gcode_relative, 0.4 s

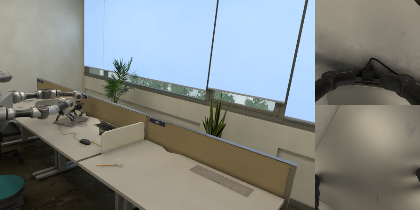R 570 273 38, 3 36 -93, 99 -11 0, 126, tips 0 -76 145, 23 102 129, 0 74 147, -23 102 129. L 708 493 16, -2 9 -100, 76 -65 -7, 28, tips 0 24 129, 23 -103 129, 0 -22 131, -23 -103 129. Base. Camera 667 -2303 861, 33 92 -24, 95 -32 7

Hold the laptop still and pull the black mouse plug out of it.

T1 G91 G1 X-0.1 Y0.5 Z-17.1
T1 M100 (thumb) 0.0 -0.2 -1.1
T2 G91 G1 X0.2 Y1.8 Z-15.1
